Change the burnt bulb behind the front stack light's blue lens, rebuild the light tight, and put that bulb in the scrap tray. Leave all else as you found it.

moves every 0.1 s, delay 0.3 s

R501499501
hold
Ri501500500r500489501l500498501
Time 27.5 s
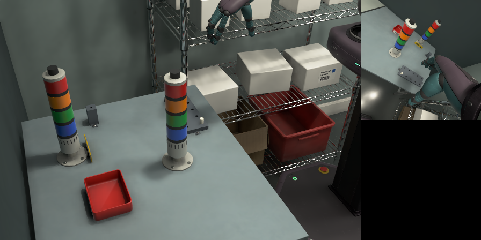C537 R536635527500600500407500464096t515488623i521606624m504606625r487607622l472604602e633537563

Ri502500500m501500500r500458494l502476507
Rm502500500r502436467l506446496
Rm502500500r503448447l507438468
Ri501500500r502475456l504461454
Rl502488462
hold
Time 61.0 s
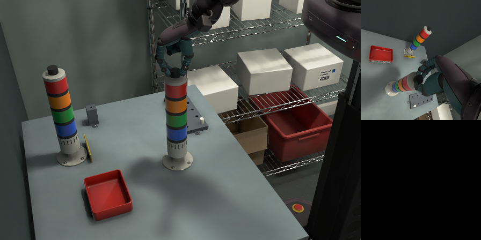C537 R496632477500600501402500520018t516529624i524562625m505562625r490543556l478542551e566504461

Rt498514496i499493498m500493497
R501499503499502500500t500503499i500498499m500498499
R501499503499504500500t500498500i500502500m500502500
R501499502500506500500t500497500i500504500m500504500
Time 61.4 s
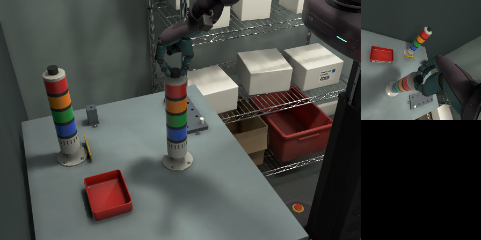C537 R496632476500600501402499520018t516529624i524562625m505562625r490543556l478542551e565504462

R501499502500512500500t499494500i500507500m500508500r500499501l500500501
R501500501500519500500t499494500i500508500r500498504l500498503
R501501501500529499500t499496500i500505500m501505500r500497505l501498505
R501500501500538500500t500499500r500499506l501498506
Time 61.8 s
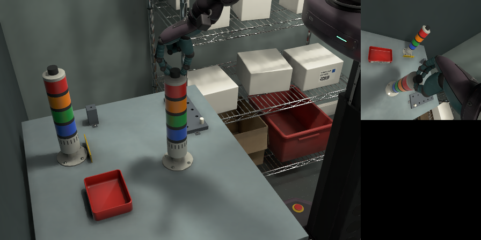C537 R496632477500600500403500524024t516526624i524565625m505565625r490543556l478542551e566504461

R500498499500547501500e544582408
R499496498500554502500r500500502
R499496498501560501500r500500502l500500502
R500497500501565501500r500500502
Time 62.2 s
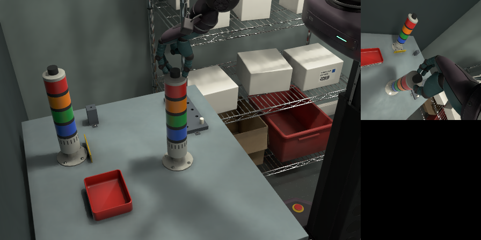C537 R497633478501600500417501556034t515522624i524572625m506571625r490540562l478540556e574515441

R500499501501568500500r500500502
R501499502501569500500r500500502
R501500503500570499500l501499501
R501500503500570499500
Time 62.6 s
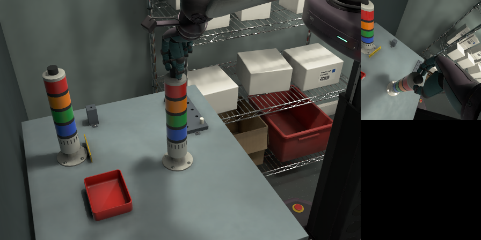C537 R496632476499600499471501596034t515522624i524572625m506571625r490541564l478540559e583544419

R501500504500570499500
R501499503500569499500
R502499503499569499500
R502499503498569499500e448485544
